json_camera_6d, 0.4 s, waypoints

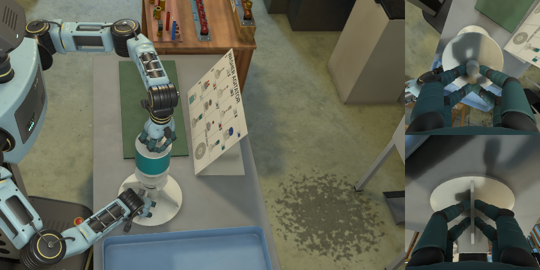R -205 244 1634, 5 19 98, -94 -33 11, 1, tips 19 -9 130, 19 8 131, -19 8 131, -19 -8 131. L -136 30 1439, -14 60 79, 80 -40 44, 17, tips 18 17 130, 19 -17 130, -19 -6 126, -19 5 126. Base. Camera 1516, 12 -60 -79
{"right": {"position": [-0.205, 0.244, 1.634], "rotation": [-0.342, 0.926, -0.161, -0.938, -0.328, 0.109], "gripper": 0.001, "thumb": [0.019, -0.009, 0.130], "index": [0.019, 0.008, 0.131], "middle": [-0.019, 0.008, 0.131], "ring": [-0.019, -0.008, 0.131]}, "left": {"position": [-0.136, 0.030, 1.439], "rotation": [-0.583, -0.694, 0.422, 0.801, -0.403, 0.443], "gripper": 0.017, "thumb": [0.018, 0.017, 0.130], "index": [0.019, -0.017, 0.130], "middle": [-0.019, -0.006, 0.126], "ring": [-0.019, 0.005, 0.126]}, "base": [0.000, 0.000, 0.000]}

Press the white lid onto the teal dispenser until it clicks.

{"right": {"position": [-0.204, 0.244, 1.634], "rotation": [-0.342, 0.926, -0.161, -0.938, -0.327, 0.110], "gripper": 0.000, "thumb": [0.019, -0.001, 0.127], "index": [0.019, -0.005, 0.125], "middle": [-0.019, -0.006, 0.124], "ring": [-0.019, 0.008, 0.123]}, "left": {"position": [-0.135, 0.028, 1.437], "rotation": [-0.584, -0.689, 0.429, 0.801, -0.401, 0.445], "gripper": 0.002, "thumb": [0.018, 0.001, 0.124], "index": [0.019, 0.008, 0.119], "middle": [-0.019, 0.007, 0.120], "ring": [-0.019, -0.007, 0.120]}, "base": [0.000, 0.000, 0.000]}
